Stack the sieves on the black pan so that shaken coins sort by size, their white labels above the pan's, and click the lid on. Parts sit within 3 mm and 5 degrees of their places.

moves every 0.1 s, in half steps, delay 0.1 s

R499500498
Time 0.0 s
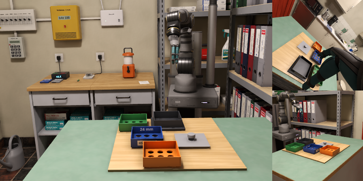C514 R546544560500600499482499402081t513490603i518589604m503590605e575501659

E508510
E528533
E550560
E564575
E558568
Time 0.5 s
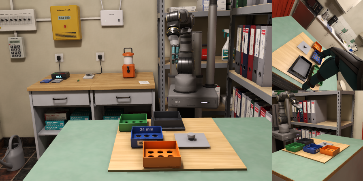C514 R546544560500600499482499402081t513490603i518589604m503590605e575501659

E538545
hold
hold
hold
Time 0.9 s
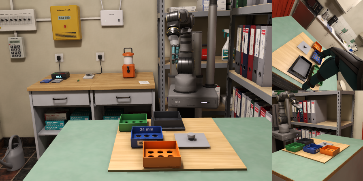C514 R546544560500600499482499402081t513490603i518589604m503590605e575501659

hold
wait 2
B502499501
B508493504
B518484508
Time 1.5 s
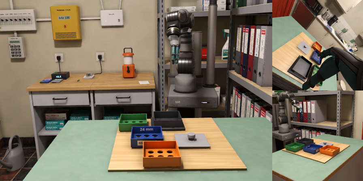C514 R546544560500600499482499402081t513490603i518589604m503590605e575501659

B529474513
B538466518
B545460521
B548457523
